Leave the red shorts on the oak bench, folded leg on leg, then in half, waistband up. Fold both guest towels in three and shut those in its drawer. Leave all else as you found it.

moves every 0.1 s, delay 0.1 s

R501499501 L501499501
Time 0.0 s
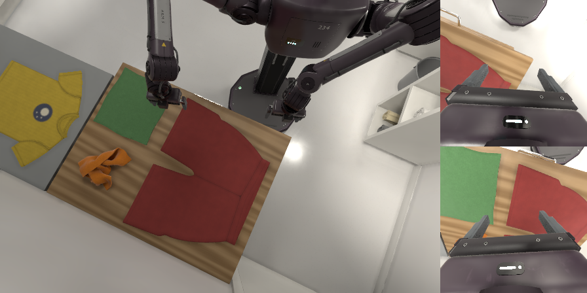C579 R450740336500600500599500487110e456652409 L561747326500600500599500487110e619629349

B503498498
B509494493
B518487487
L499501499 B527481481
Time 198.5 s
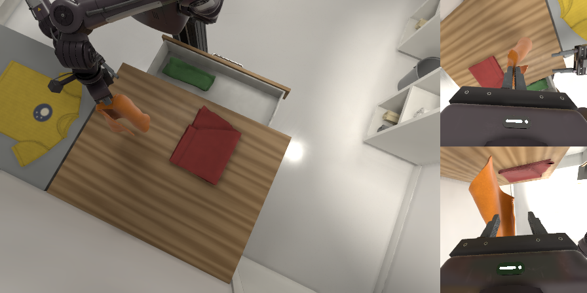C579 R392735357574526438565500576062e312688465 L410690321492598484448510585004e484624370

hold
hold
hold
hold
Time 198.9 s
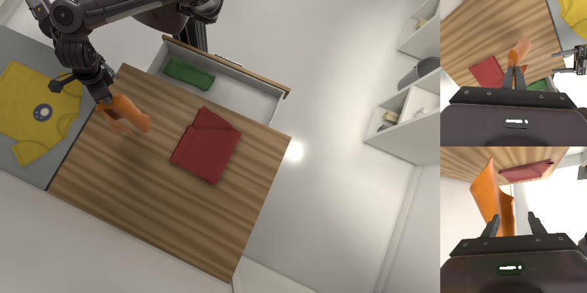C579 R392735357574526438565500576062e312688465 L410690321492598484448510585004e484624370

hold
hold
hold
hold
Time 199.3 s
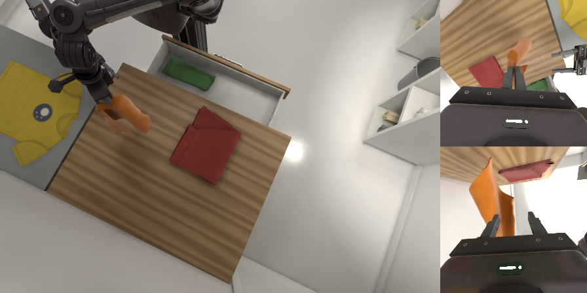C579 R392735357574526438565500576062e312688465 L410690321492598484448510585004e484624370

hold
hold
hold
hold
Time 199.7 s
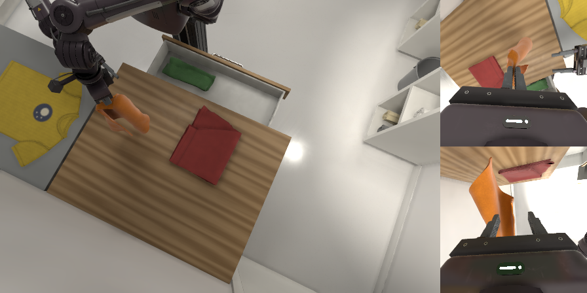C579 R392735357574526438565500576062e312688465 L410690321492598484448510585004e484624370

hold
R508500494500500500495
R515501486500500500488
R523502479
R529504474500500500482e501500452
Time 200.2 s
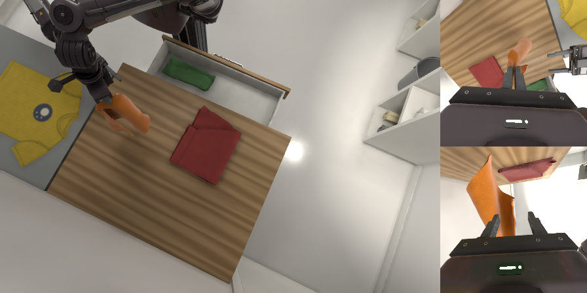C579 R396735353574526438564500576061e311687460 L410690322492598484448510585004e484624370

R531505473e505500449
R530505474500500500495e508501452
R528506478
R524506481500500500497
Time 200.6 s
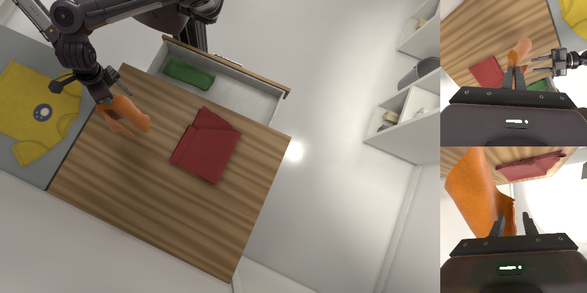C579 R409738340574526438564500577039e313688439 L410690321492598484448510585004e484624370

R518506486
R513505492
R507501497
hold
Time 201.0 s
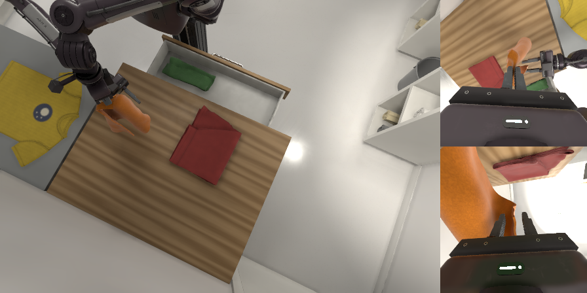C579 R416740335574526438564500577036e316690428 L410690321492598484448510585004e484624370

hold
R500500501500501501464
hold
R501500500500500500500
